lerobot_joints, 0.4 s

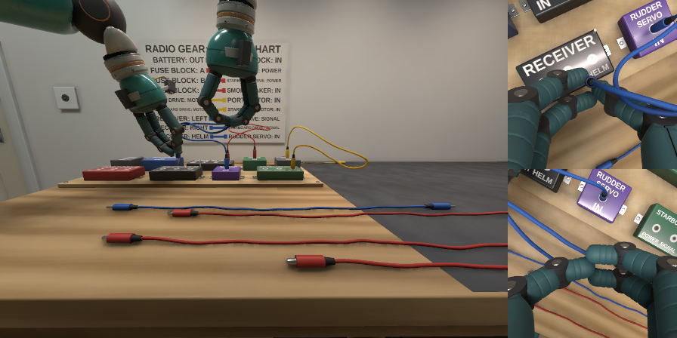R joints 139 40 -95 89 107 -70 135, 534 48 136, 22 12 -97, 52 -85 1, 0, tips 0 -7 130, 12 3 131, -12 3 131. L joints 105 76 -70 106 -87 67 -63, 574 180 88, 31 -28 -91, -48 -87 10, 0, tips 0 8 145, 12 -12 147, -12 -3 144. Torso joints 396. Base. Head 0 13. Camera 191 0 125, 98 0 -22, 0 -100 0
{"right_j1.pos": 139.1, "right_j2.pos": 39.8, "right_j3.pos": -95.1, "right_j4.pos": 88.8, "right_j5.pos": 106.8, "right_j6.pos": -69.9, "right_j7.pos": 134.6, "right_grip.pos": 0, "right_thumb_x.pos": 0.0, "right_thumb_y.pos": -6.6, "right_thumb_z.pos": 129.7, "right_index_x.pos": 11.5, "right_index_y.pos": 3.1, "right_index_z.pos": 130.7, "right_middle_x.pos": -11.5, "right_middle_y.pos": 3.1, "right_middle_z.pos": 130.9, "left_j1.pos": 105.1, "left_j2.pos": 76.2, "left_j3.pos": -69.7, "left_j4.pos": 105.6, "left_j5.pos": -87.0, "left_j6.pos": 67.0, "left_j7.pos": -62.8, "left_grip.pos": 0, "left_thumb_x.pos": 0.0, "left_thumb_y.pos": 7.9, "left_thumb_z.pos": 144.5, "left_index_x.pos": 11.5, "left_index_y.pos": -11.7, "left_index_z.pos": 147.2, "left_middle_x.pos": -11.5, "left_middle_y.pos": -2.5, "left_middle_z.pos": 144.2, "t1.pos": 396.3, "forward.pos": 0.0, "left.pos": 0.0, "turn_left.pos": 0.0, "pan.pos": 0.0, "tilt.pos": 12.5}

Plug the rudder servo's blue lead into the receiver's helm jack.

{"right_j1.pos": 139.1, "right_j2.pos": 39.8, "right_j3.pos": -95.1, "right_j4.pos": 88.9, "right_j5.pos": 106.8, "right_j6.pos": -69.9, "right_j7.pos": 134.7, "right_grip.pos": 0, "right_thumb_x.pos": 0.0, "right_thumb_y.pos": -1.7, "right_thumb_z.pos": 126.6, "right_index_x.pos": 11.5, "right_index_y.pos": -0.7, "right_index_z.pos": 128.5, "right_middle_x.pos": -11.5, "right_middle_y.pos": -0.4, "right_middle_z.pos": 128.9, "left_j1.pos": 106.4, "left_j2.pos": 72.1, "left_j3.pos": -71.7, "left_j4.pos": 101.7, "left_j5.pos": -88.0, "left_j6.pos": 66.3, "left_j7.pos": -62.0, "left_grip.pos": 0, "left_thumb_x.pos": 0.0, "left_thumb_y.pos": -0.4, "left_thumb_z.pos": 140.6, "left_index_x.pos": 11.5, "left_index_y.pos": 0.3, "left_index_z.pos": 142.3, "left_middle_x.pos": -11.5, "left_middle_y.pos": -1.1, "left_middle_z.pos": 143.5, "t1.pos": 396.7, "forward.pos": 0.0, "left.pos": 0.0, "turn_left.pos": 0.0, "pan.pos": 0.0, "tilt.pos": 12.5}
